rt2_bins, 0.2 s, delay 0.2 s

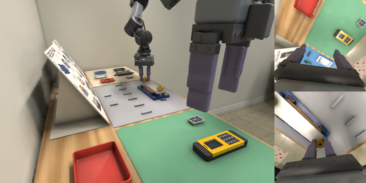R 264 -254 53, 0 0 -100, 68 -73 0, 28. L 549 327 216, 5 -3 -100, -98 -18 -4, 94. Base. Camera 776 464 311, -50 -79 -35, -83 55 -5

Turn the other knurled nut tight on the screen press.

0 128 128 128 128 128 44 255 128 128 128 128 128 128 0 128 128 128
